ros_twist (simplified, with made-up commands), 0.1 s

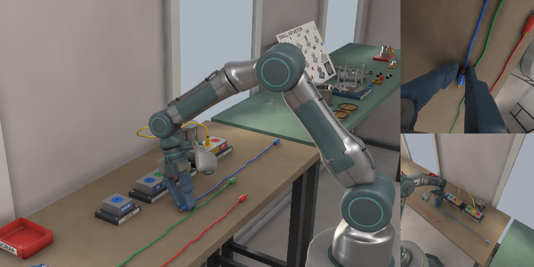R 517 -54 865, -31 15 -94, -88 33 34, 20. Camera 169 1268 1664, 21 -90 -39, -97 -23 0

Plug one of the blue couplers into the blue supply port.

twist: {linear: {x: 0.004, y: 0.000, z: -0.008}, angular: {x: -0.02, y: 0.01, z: 0.00}}
gripper: {position: 0.015}
